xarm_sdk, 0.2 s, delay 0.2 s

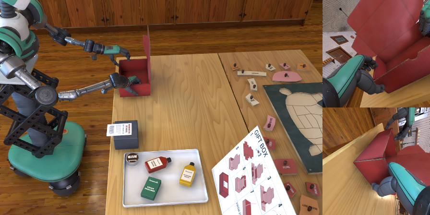R 650 -136 826, 55 3 -84, -3 100 2, 5, tips 16 38 123, 21 57 124, 4 58 125, -12 58 121, -28 58 110. L 569 108 875, 47 10 -88, -88 -5 -48, 60, tips 15 -9 125, 21 -84 125, 4 -85 125, -12 -84 122, -27 -86 109. Base. Camera 715 -1466 1892, 4 75 -66, 100 -6 -1
right.set_servo_cartesian([650.4, -135.6, 826.1, 178.6, 33.3, -179.2])
right.set_gripper_position(44)
right.move_thumb(15.6, 37.8, 122.5)
right.move_index(20.9, 57.3, 124.3)
right.move_middle(3.8, 58.0, 124.9)
right.move_ring(-12.3, 57.9, 121.4)
right.move_little(-27.7, 58.1, 109.5)
left.set_servo_cartesian([569.2, 108.0, 875.3, -151.3, 3.9, -84.8])
left.set_gripper_position(533)
left.move_thumb(14.9, -9.2, 124.6)
left.move_index(21.2, -83.9, 125.5)
left.move_middle(4.3, -84.7, 125.4)
left.move_ring(-12.1, -84.5, 122.0)
left.move_little(-27.2, -86.5, 109.4)
base.move(0.0, 0.0, 0.0)

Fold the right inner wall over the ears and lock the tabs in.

right.set_servo_cartesian([651.0, -136.0, 817.3, 184.1, 46.9, -176.8])
right.set_gripper_position(2)
right.move_thumb(16.6, 43.8, 121.0)
right.move_index(20.7, 52.9, 122.9)
right.move_middle(4.4, 53.6, 122.9)
right.move_ring(-12.5, 54.5, 119.7)
right.move_little(-27.2, 56.2, 109.1)
left.set_servo_cartesian([568.5, 108.2, 864.0, -153.2, 3.9, -84.9])
left.set_gripper_position(401)
left.move_thumb(15.1, -9.9, 124.9)
left.move_index(21.2, -84.1, 125.5)
left.move_middle(4.5, -73.6, 125.1)
left.move_ring(-12.9, -84.2, 122.0)
left.move_little(-27.2, -85.6, 109.4)
